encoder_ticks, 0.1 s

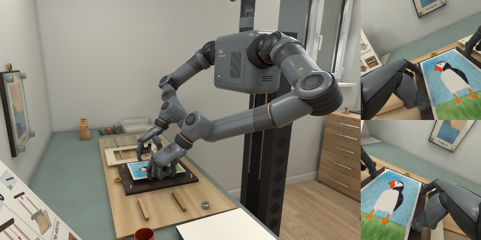R joints 43 39 -84 108 7 -67 111, 498 8 46, 3 24 -97, 99 -16 -1, 41, tips 15 6 124, 27 82 125, 6 44 73, -13 40 65. L joints 24 66 -66 117 9 -47 94, 502 173 47, 1 -24 -97, -99 -11 2, 39, tips 15 -8 124, 27 -83 125, 6 -44 74, -13 -40 65. Torso joints 729. Base. Camera 735 886 425, -38 -89 -23, -92 39 0
2537,2495,1093,3275,2126,1280,3306,41,15,6,124,27,82,125,6,44,73,-13,40,65,2318,2794,1292,3376,2151,1515,3121,39,15,-8,124,27,-83,125,6,-44,74,-13,-40,65,729,0,0,2048

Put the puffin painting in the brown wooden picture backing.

2538,2489,1093,3271,2129,1281,3306,41,17,5,124,27,82,125,6,44,74,-13,40,65,2323,2792,1288,3377,2161,1514,3113,39,18,-7,124,27,-83,125,6,-44,74,-13,-40,65,729,0,0,2048
